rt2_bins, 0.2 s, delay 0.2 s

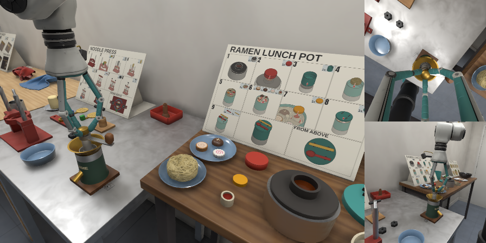R 316 45 167, 0 0 -100, 7 -100 0, 20, tips 0 -15 199, 14 9 199, -15 8 199. Camera 85 -437 441, 72 51 -47, 58 -81 0

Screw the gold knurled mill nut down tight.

0 128 128 128 128 129 49 248 128 128 128 128 128 128 128 128 128
